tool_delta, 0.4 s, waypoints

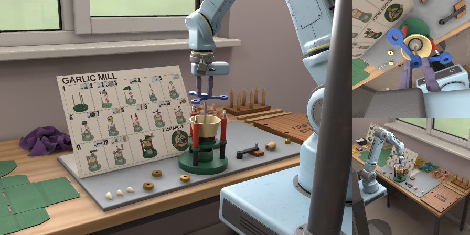R 75 257 1114, 0 100 0, 99 0 17, 20. Base. Camera 1252, 0 29 96, 100 -1 0

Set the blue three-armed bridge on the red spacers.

R488501502500500499492 B500500500
